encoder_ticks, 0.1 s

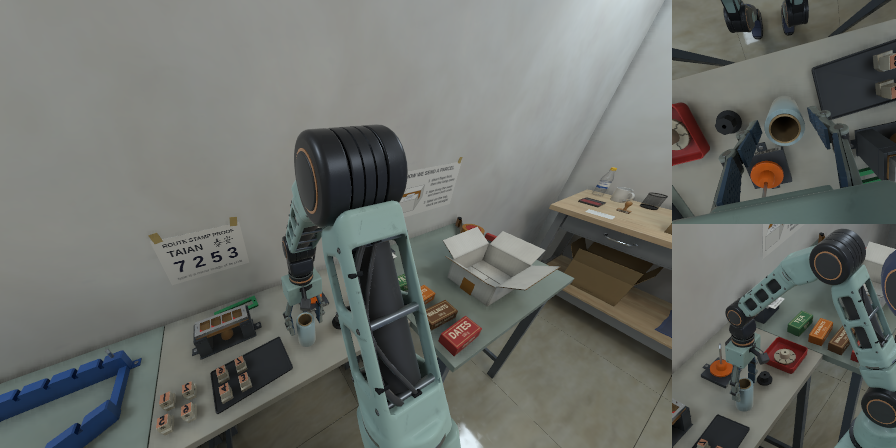R joints -6 24 -1 117 1 40 -5, 450 40 938, -1 1 -100, -16 99 1, 78. Torso joints 380. Base. Camera 5 104 1541, 81 -30 -50, -34 -94 0
1980,2325,2036,3378,2064,2498,1988,78,380,0,0,2048

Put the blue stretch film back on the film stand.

1980,2333,2036,3383,2065,2483,1987,78,381,0,0,2048
